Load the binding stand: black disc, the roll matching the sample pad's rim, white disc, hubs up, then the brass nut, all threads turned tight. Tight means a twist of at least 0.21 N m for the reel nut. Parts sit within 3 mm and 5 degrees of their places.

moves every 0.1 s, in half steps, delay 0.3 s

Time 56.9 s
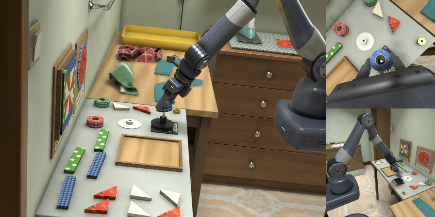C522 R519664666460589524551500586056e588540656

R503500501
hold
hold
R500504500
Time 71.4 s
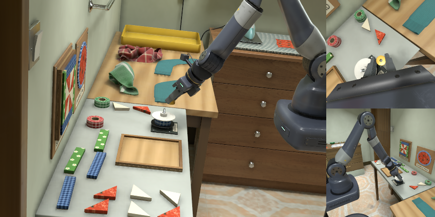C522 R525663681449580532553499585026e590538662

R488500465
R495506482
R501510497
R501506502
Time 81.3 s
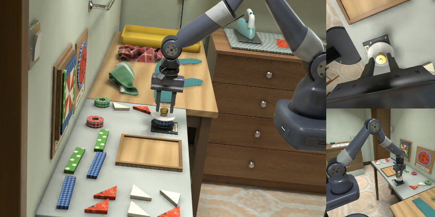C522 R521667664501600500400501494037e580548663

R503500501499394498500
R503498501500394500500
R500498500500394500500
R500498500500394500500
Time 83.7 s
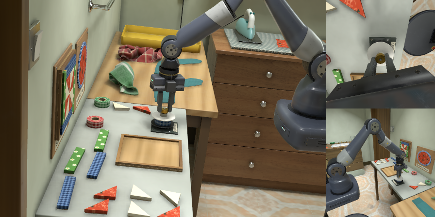C522 R521667664501600500595499530026e580548663

R504500502503604501500
R504500502500606500500
R504500502500608500500
R504500502500606500500
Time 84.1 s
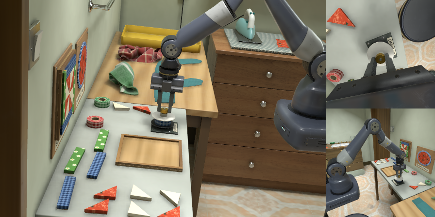C522 R521667664501600500598499483026e580548663

R504500502500606500500
R504500502502606499500
R504500502502606499500
R504500502502608499500
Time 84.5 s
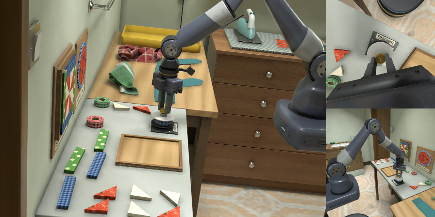C522 R521667664501600500556499417026e580548664

R506500501502606499500
R506498501502606499500
R506500501502606499500
R506500501502608499500
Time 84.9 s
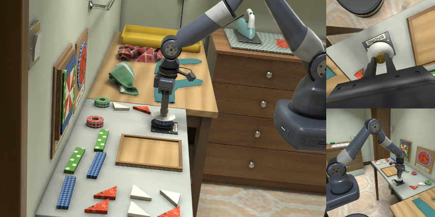C522 R521667664501600500478500403026e580548664

R504500499502608499500
R504500499502608499500
R504500499502606499500
R504500499501606497500
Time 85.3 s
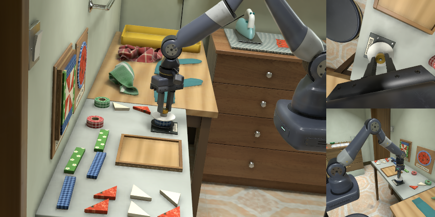C522 R521667664500600499420500440026e580548664

R504500499499608498500
R504500499500608500500
R504498499500606500500
R504498499499606498500
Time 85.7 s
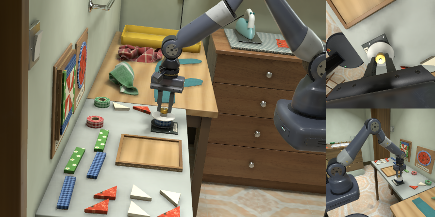C522 R521667664500600500404500527026e580548664

R502498499499604498500
R502498499500572500500
R502498499500530500500
hold
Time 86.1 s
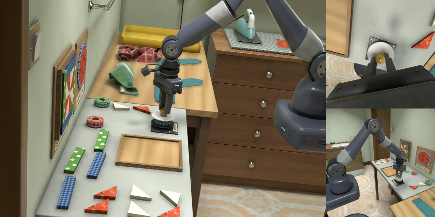C522 R521667664500600500454500589026e580547664

hold
R503498501500500500512
hold
hold
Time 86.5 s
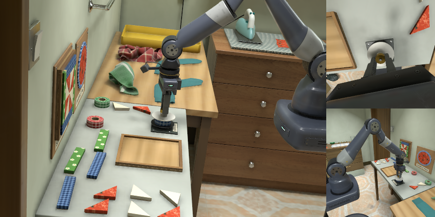C522 R521667664500600500485500599026e580547664

hold
R501500502500486500500
R501500502500446500500
R503498501500410500500
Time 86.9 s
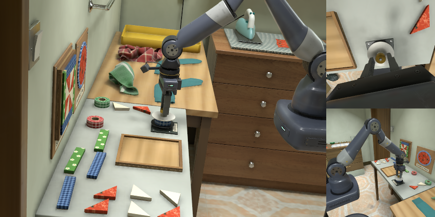C522 R521667664500600500485500599038e580547664

R503498501500396500500
R502498499499392498500
R500498500499394498500
R501498502498394501500
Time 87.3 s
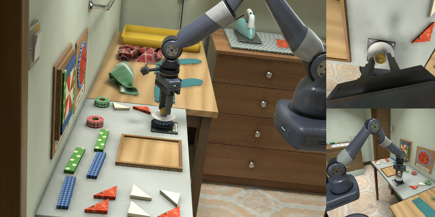C522 R521667664500600500450500587038e580548664

R501498502498394501500
R503498501500392500500
R503500501500392500500
R501500502500394500500
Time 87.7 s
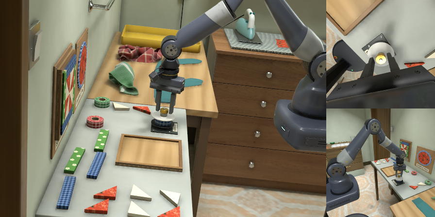C522 R521667664501600500403501524038e580548664

R501498502500394500500
R500498500499394498500
R503498501497394499500
R503500501498394501500
